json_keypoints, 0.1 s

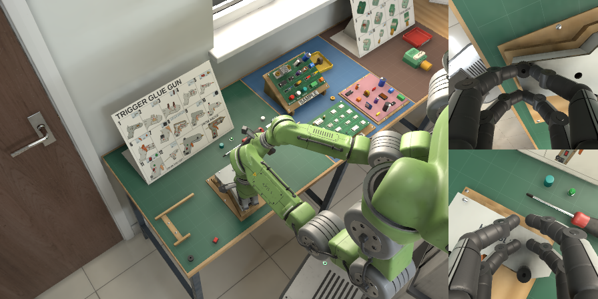R 574 -58 818, 52 13 -85, 25 -97 1, 6, tips 18 -11 147, 18 10 146, -18 11 147, -18 -11 147. L 457 82 810, -4 -5 -100, 80 -60 0, 12, tips 19 14 146, 18 -14 145, -18 -6 146, -18 4 146. Base. Camera 122 643 2009, 36 -46 -81, -80 -61 0
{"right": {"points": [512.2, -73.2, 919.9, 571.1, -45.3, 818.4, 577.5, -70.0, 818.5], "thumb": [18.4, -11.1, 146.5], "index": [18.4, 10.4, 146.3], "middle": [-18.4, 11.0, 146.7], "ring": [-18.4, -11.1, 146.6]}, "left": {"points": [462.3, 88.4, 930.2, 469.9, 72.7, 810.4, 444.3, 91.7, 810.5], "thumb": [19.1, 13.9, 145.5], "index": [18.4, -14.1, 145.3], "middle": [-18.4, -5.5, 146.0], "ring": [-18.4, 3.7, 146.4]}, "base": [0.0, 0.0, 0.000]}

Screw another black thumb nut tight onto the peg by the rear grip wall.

{"right": {"points": [511.4, -73.8, 914.2, 569.9, -46.1, 812.3, 576.3, -70.9, 812.5], "thumb": [18.4, -10.8, 147.0], "index": [18.4, 10.8, 146.4], "middle": [-18.4, 12.2, 147.5], "ring": [-18.4, -13.6, 148.5]}, "left": {"points": [462.5, 88.8, 930.4, 465.3, 76.2, 810.7, 449.4, 88.3, 810.7], "thumb": [19.2, 10.9, 144.0], "index": [18.4, -9.6, 143.3], "middle": [-18.4, -0.6, 143.5], "ring": [-18.4, -1.2, 143.9]}, "base": [0.1, 0.0, 0.000]}
